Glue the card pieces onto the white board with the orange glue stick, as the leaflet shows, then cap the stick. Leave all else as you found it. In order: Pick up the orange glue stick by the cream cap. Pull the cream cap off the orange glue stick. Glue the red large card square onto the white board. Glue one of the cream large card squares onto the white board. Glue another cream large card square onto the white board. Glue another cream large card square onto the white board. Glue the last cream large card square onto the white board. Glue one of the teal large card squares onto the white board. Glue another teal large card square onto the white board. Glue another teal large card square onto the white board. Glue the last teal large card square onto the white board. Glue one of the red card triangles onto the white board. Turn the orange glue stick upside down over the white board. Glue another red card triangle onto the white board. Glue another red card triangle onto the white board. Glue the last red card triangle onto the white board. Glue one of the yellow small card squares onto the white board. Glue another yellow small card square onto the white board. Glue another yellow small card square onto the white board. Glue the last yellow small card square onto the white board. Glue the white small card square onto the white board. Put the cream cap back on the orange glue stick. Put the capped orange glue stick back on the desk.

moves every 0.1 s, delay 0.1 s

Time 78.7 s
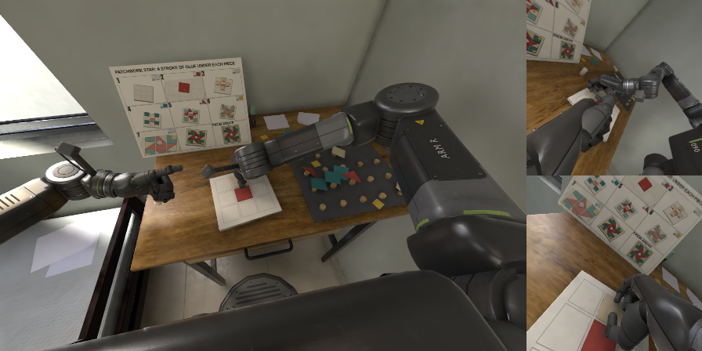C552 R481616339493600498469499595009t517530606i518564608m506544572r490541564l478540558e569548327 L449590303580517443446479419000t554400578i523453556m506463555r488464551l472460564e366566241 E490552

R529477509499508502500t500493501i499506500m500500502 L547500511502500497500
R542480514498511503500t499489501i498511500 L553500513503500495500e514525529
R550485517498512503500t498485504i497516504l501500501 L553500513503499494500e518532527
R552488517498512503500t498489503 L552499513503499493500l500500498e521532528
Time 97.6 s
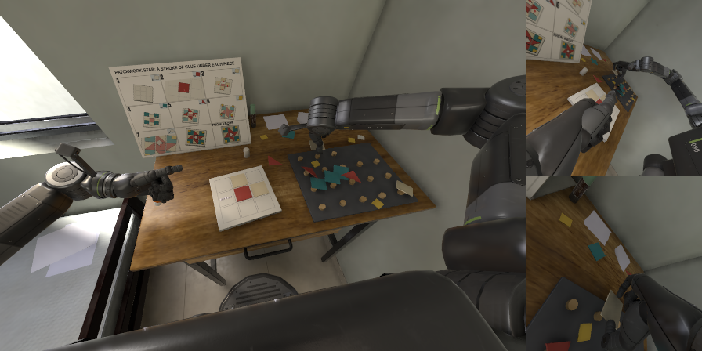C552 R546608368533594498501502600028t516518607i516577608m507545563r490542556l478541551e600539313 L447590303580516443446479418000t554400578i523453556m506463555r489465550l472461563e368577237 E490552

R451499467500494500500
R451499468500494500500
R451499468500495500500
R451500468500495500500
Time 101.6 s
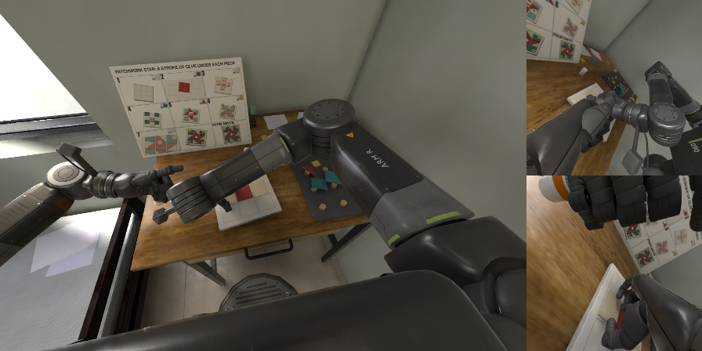C552 R473618322535593510471500596018t517524606i517570606m507543571r490541563l479539557e534555326 L448590303580516442446480419000t554400578i523453556m506463555r489465550l472461563e369578238 E490552

R501502499i500496501
R501504499t501501500e496496499
R501504499t500501500i500497500e498495500
Ri500500501
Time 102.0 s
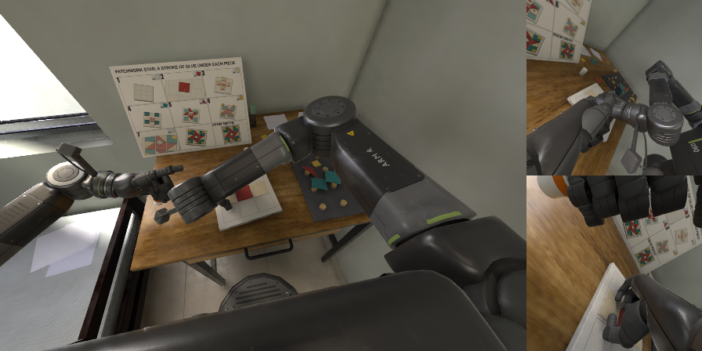C552 R473619322535593510471500596013t517528606i517567607m507544574r490540566l479539560e534554325 L448590303580516442446480419000t554400578i523453556m506463555r489465550l472461563e369578238 E490552

Ri501497499m500500499r500500499l500500499
Rt500505499i501493498m500500497r500500497l500500497
Rt501508497i502490496l501500497
R502497499i501492498m500500497r500500497
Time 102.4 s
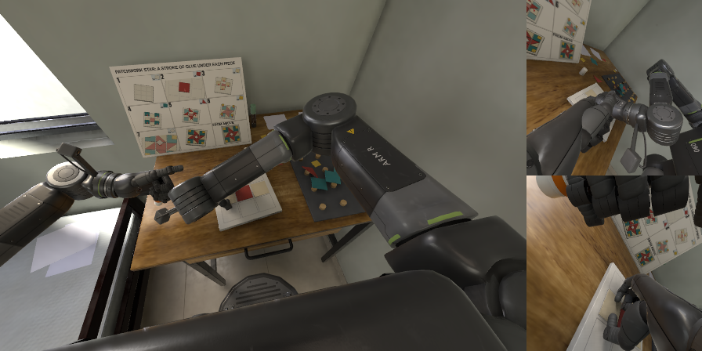C552 R473619322534593510471500596011t517529605i518564606m507544573r490540565l479539559e533553326 L448590303580516442446480419000t554400578i523453556m506463555r489465550l472461563e369578238 E490552

R501488500t501498501i499504502m499500502r500500502l500500502
R503478501500501501500t500494503r500500502l500500502e502481501
R506471502500502502500t500494503i499507503e506469501
R512469504501505504500t499494501i499507501m500500501r500500501l500500501e512472502 Le499498500
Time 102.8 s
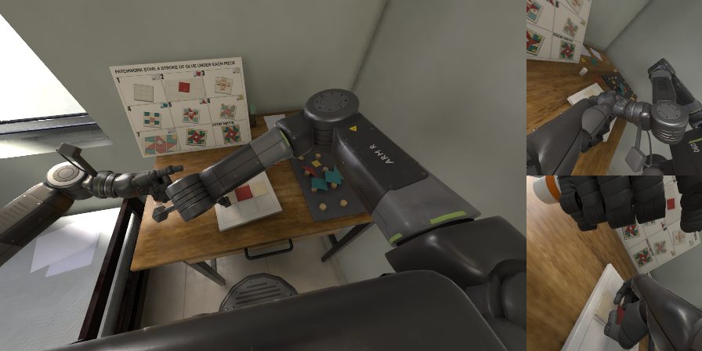C552 R474614322534594510472500596009t518530606i518563607m506544574r490540565l479539559e535547326 L448590303580516442446480419000t554400578i523453556m506463555r489465550l472461563e369578238 E490552

R519471508501510507500t499490501i499510501r500500501e520473502
R526474512500514510500t498488502i498514502e528474502
R531479515500515511500t498487504i498512504
R535480518499515511500e542485501
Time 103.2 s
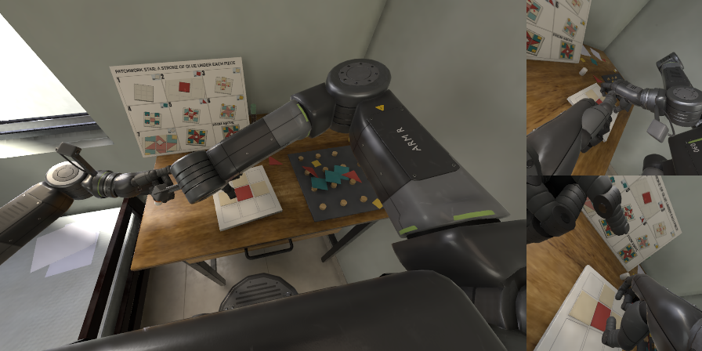C552 R481603326525597506486497599026t516519608i516576609m506544574r490540566l479539560e547537327 L448590303580516442446480419000t554400578i523453556m506463555r489465550l472461563e369577238 E490552

R538483519499515510500e545482498
R541485521499515510500i500501500e548485495
R543488521498515510500 L501499499
R545491522497516509500
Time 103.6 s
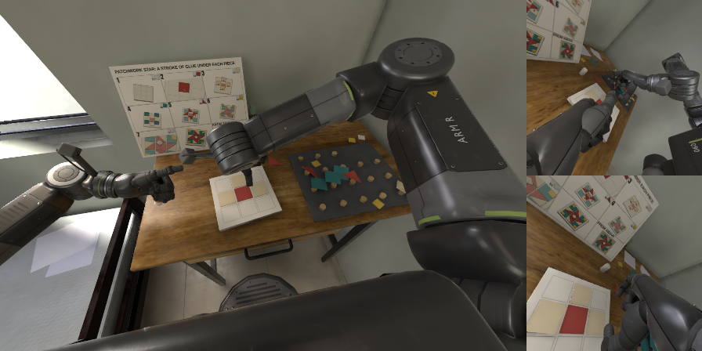C552 R495597334511599501508498600035t515513610i515581612m506544574r490540566l479539560e567532325 L448590303580516442446480419000t554400578i523453556m506463555r489465550l472461563e368577238 E490552

R545493523497516509500
R545495523497515509500
R544497522496515509500
R542499521496515509500
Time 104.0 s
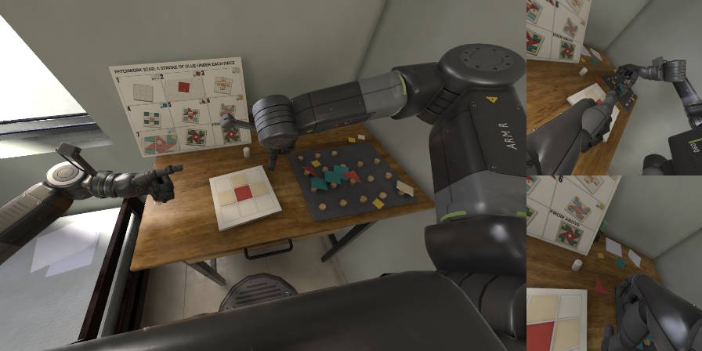C552 R510595342499600496526504596035t515513610i515581611m506544574r490540566l479539560e582534322 L447590303580516443446480419000t554400578i523453556m506463555r489465550l472461563e368577238 E490552

R539501520495516509500
R536502518495516508500
R532504516494515508500
R528507513494514508500
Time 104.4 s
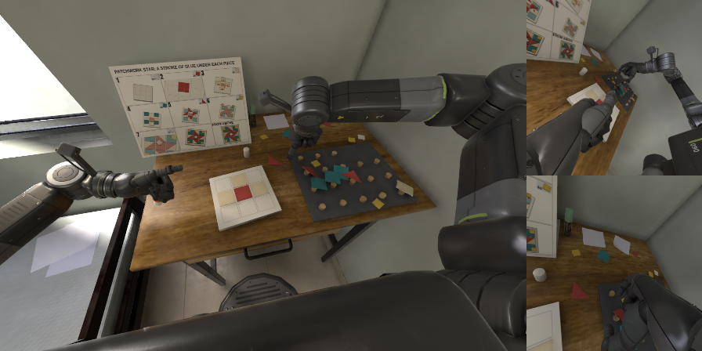C552 R525595350485599491546515588035t515513610i515581611m506544574r490540566l479539560e598538315 L447590303580516443446480419000t554400578i523453556m506463555r489465550l472461563e368577238 E490552

R523510511495512507500
R516509507496508504500
R507504503
R502500500500501500500
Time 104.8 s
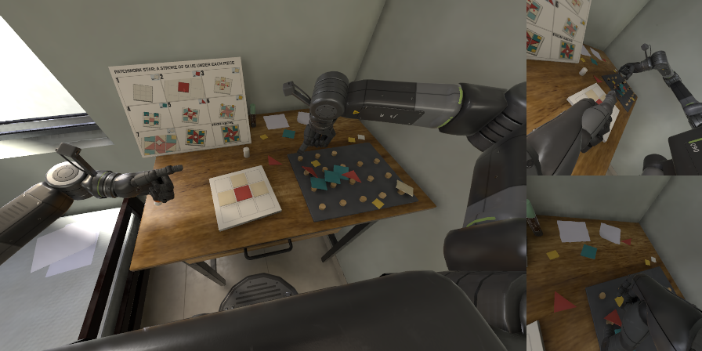C552 R534599355474596486558527577035t515513610i515581611m506544574r490540566l479539560e605541310 L447590303580516442446480419000t554400578i523453556m506463555r489465550l472461563e368577238 E490552

hold
hold
B499500500
B490503500
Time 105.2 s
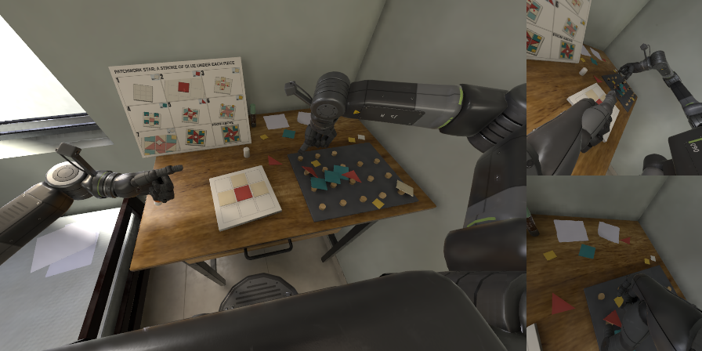C552 R534599355474596487558526577035t515513610i515581611m506544574r490540566l479539560e605541310 L447590303580516442446480419000t554400578i523453556m506463555r489465550l472461563e368577238 E490552

B476507500
B463511500
B459512500
B463511500
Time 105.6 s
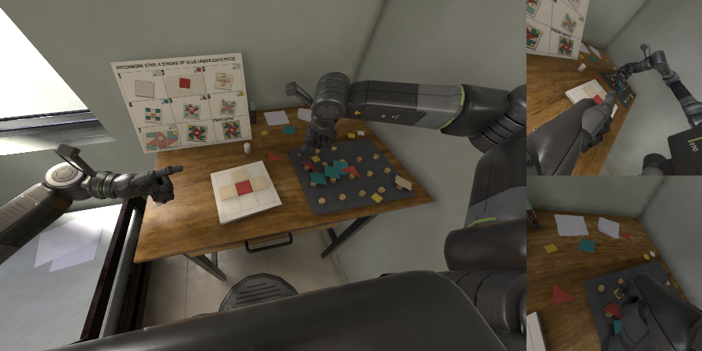C553 R534599353474596486558527577035t515513610i515581611m506544574r490540566l479539560e605541307 L447590301580516442446479419000t554400578i523453556m506463555r489465550l472461563e367576234 E490552

B477506500
hold
hold
hold
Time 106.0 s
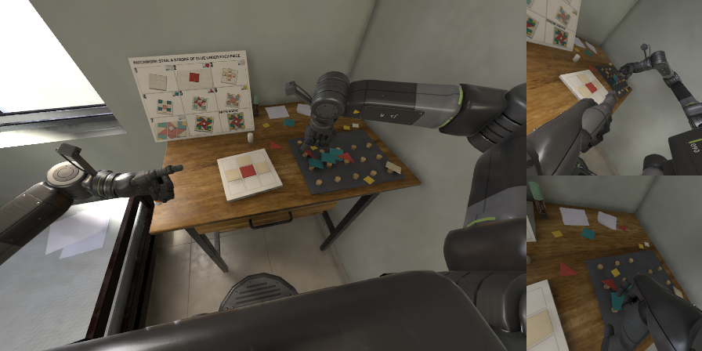C552 R534598357475596487558525577035t515513610i515581611m506544574r490540566l479539560e605542314 L447589305580516443446480418000t554400578i523453556m506463555r489465550l472461563e369578242 E490552

hold
hold
hold
hold
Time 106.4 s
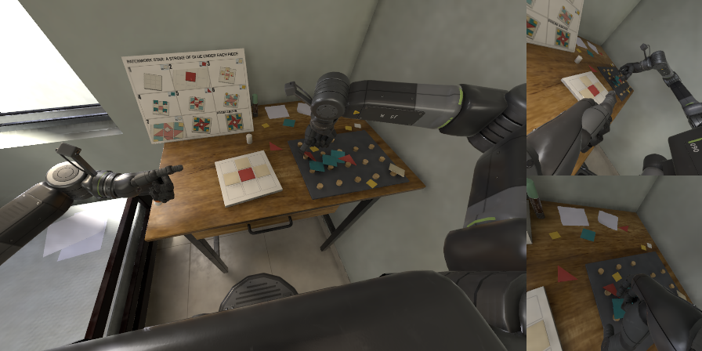C552 R534599355474596487558526577035t515513610i515581611m506544574r490540566l479539560e605541309 L447590302580516442446479419000t554400578i523453556m506463555r489465550l472461563e368577236 E490552

hold
hold
hold
hold
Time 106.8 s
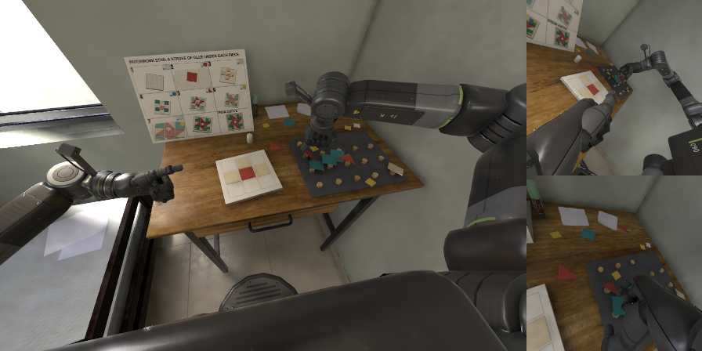C552 R534599355474596487558526577035t515513610i515581611m506544574r490540566l479539560e605541310 L447590303580516442446480419000t554400578i523453556m506463555r489465550l472461563e368577238 E490552

hold
Le497491502
Le495484503
Le495482503
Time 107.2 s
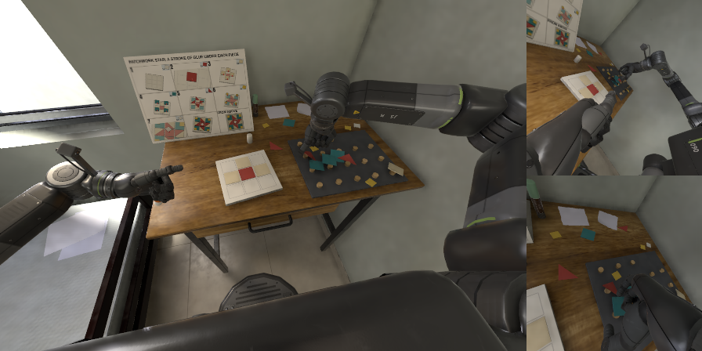C552 R534599355474596487558526577035t515513610i515581611m506544574r490540566l479539560e605541310 L447590303580516442445480419000t554400578i523453556m506463555r489465550l472461563e368576238 E490552

Le496484503
Le497485504
Le497487502
hold
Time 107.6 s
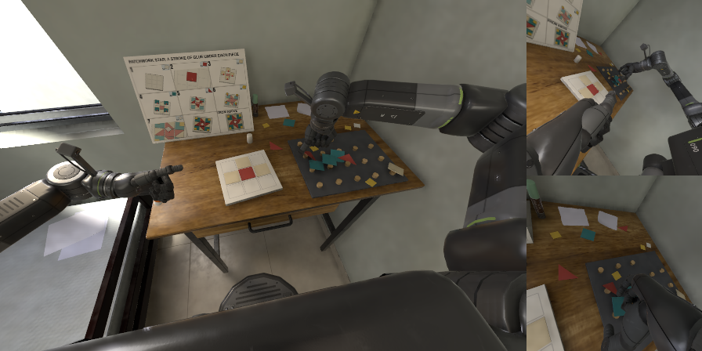C552 R534599355474596487558526577035t515513610i515581611m506544574r490540566l479539560e605541310 L447590303580516442446480419000t554400578i523453556m506463555r489465550l472461563e366568240 E490552

hold
hold
R514493498500501500500 L521499506501500498500
R529487497500502500500 L541500513502500496500
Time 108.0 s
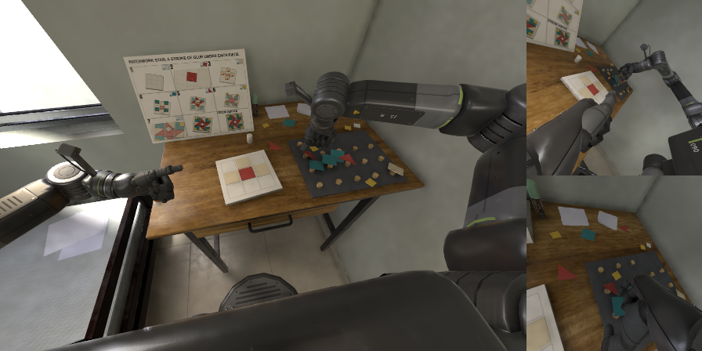C552 R534599355474596487558526577035t515513610i515581611m506544574r490540566l479539560e605541310 L447590303580516442446480419000t554400578i523453556m506463555r489465550l472461563e366568240 E490552

R545486497499503499500 L554499517503500494500
R555490497499504499500 L556498518504500493500e520531533
R559495496499504499500 L556498518504499492500e526537532
R559498495500503499500 L555499518504499491500e530538531
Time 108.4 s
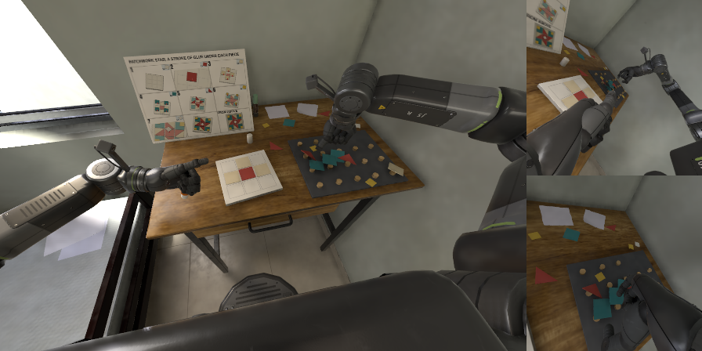C552 R553594354475596487562526574035t515513610i515581611m506544574r490540566l479539560e618542297 L468589310581511442444488418000t554400578i523453556m506463555r489465550l472461563e374581255 E490552

R558500495500503499500 L553499517504499491500e533533531
R558501495499503499500 L553499517505499491500e535529531
R558503495499503499500 L553500518505499490500
R558505495499503499500 L552503517505499489500e548537523
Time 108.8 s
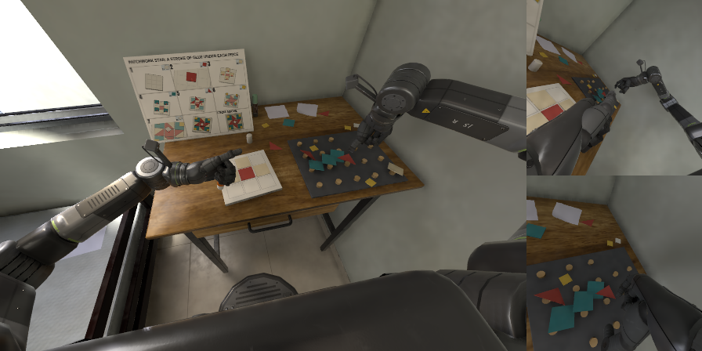C552 R576595353475596487565526571035t515513610i515581611m506544574r490540566l479539560e628546282 L490589318582504443443501418000t554400578i523453556m506463555r489465550l472461563e388594267 E490552

R558507496500503499500 L544508514505499489500e548537513
R557510496500503499500 L533511511505499490500
R554515495499504499500 L517508506503499494500
R550519495499504499500 L505503501
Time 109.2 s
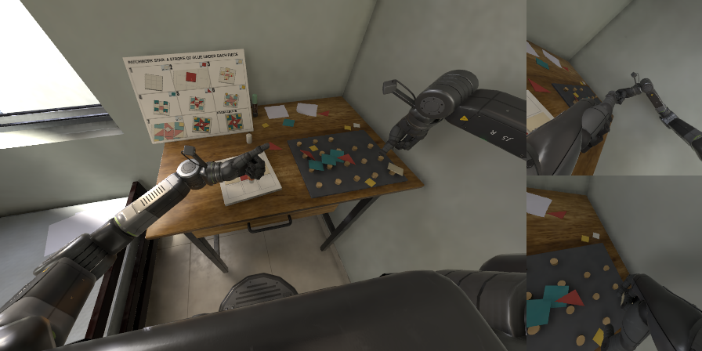C552 R600599352475596487568527568035t515513610i515581611m506544574r490540566l479539560e632549269 L506592324582496444444514418000t554400578i523453556m506463555r489465550l472461563e404606271 E490552

R540523497500503499500
R528525498500502499500
R513518499500501499500
R504507499
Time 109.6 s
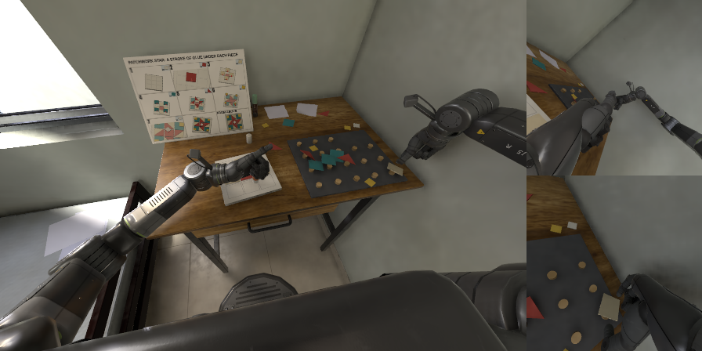C552 R615609351475596487571527565035t515513610i515581611m506544574r490540566l479539560e633550265 L507593324583496444445515418000t554400578i523453556m506463555r489465550l472461563e404606271 E490552

hold
hold
hold
hold
